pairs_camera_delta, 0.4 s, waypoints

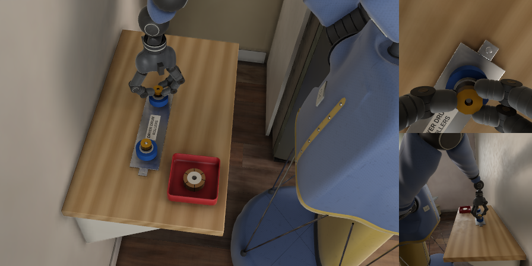R -125 -119 1207, -5 59 81, 92 -28 26, 14, tips 0 -19 157, 15 19 159, -15 18 159. Base. Camera 968, 6 -58 -81

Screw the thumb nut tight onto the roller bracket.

position x=-1 y=-2 z=+2 rotation rx=-2.3 ry=+26.1 rz=+36.2 grip=-14 thumb thumb_x=+0 thumb_y=+19 thumb_z=-11 index index_x=+0 index_y=-17 index_z=-9 middle middle_x=+0 middle_y=-16 middle_z=-8
